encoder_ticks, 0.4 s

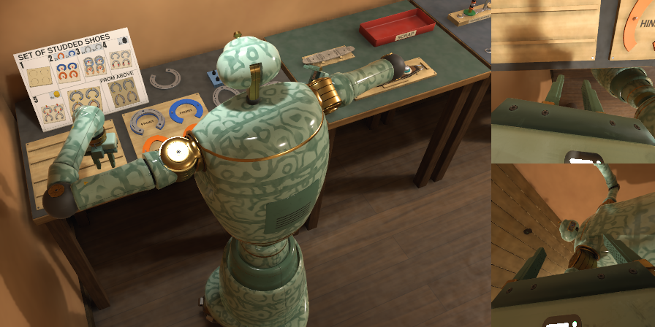R joints 40 88 -79 108 -29 128 -78, 260 -313 211, -14 81 57, -30 52 -80, 110. L joints 118 90 -109 128 127 -111 51, 342 400 126, 0 0 -100, -38 -93 1, 35. Torso joints 314. Base. Camera -747 494 1303, 56 -32 -77, -51 -86 -1
2508,3045,1148,3273,1723,3499,1155,110,3395,3077,809,3505,3494,784,2634,35,314,0,0,2048

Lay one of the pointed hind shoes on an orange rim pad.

2735,2947,1140,3233,1381,3419,1131,110,3393,3077,807,3505,3491,787,2631,35,315,0,0,2048
